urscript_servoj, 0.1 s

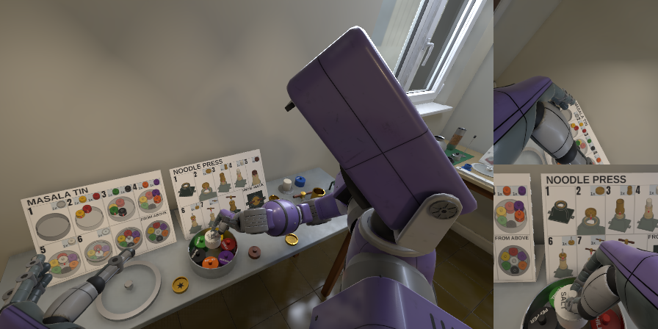R joints 32 32 -44 126 -7 -97 113, 449 -134 975, 44 31 -84, 56 -83 -1, 3, tips 15 34 124, 16 58 125, 7 45 63, -10 43 55. L joints 31 49 25 134 70 -72 96, 428 245 1333, 47 -86 -18, -87 -49 10, 96, tips 15 12 123, 21 -106 124, 4 -106 125, -13 -107 122. Torso joints 520. Base. Camera 161 335 1631, 30 -78 -55, -91 -40 6
servoj([0.5521, 0.5521, -0.7676, 2.1925, -0.1230, -1.6922, 1.9662]) # right
rq_move(248) # right
set_thumb([0.015, 0.034, 0.124]) # right
set_index([0.016, 0.058, 0.125]) # right
set_middle([0.007, 0.045, 0.063]) # right
set_ring([-0.010, 0.043, 0.055]) # right
servoj([0.5455, 0.8519, 0.4316, 2.3360, 1.2228, -1.2649, 1.6824]) # left
rq_move(0) # left
set_thumb([0.015, 0.012, 0.123]) # left
set_index([0.021, -0.106, 0.124]) # left
set_middle([0.004, -0.106, 0.125]) # left
set_ring([-0.013, -0.107, 0.122]) # left
set_torso([0.520])
set_base([0.000, 0.000, 0.0000])

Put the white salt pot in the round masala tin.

servoj([0.5434, 0.5524, -0.7704, 2.1825, -0.1305, -1.6775, 1.9717]) # right
rq_move(255) # right
set_thumb([0.016, 0.048, 0.119]) # right
set_index([0.018, 0.046, 0.121]) # right
set_ring([-0.010, 0.043, 0.056]) # right
